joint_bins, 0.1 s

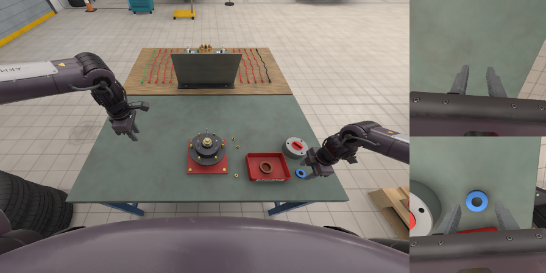R joints 93 80 -124 96 -60 -2 20, 379 -462 47, -1 1 -100, -100 8 1, 58. L joints 116 52 -126 103 -71 12 -127, 479 286 193, 0 0 -100, -100 -9 0, 30. Torso joints 785. Base. Head 0 55. Camera 127 -1 685, 57 0 -82, 0 -100 0

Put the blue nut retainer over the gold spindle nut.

128 127 128 128 128 128 129 135 128 128 128 128 128 128 128 70 128 128 128 128 128 128
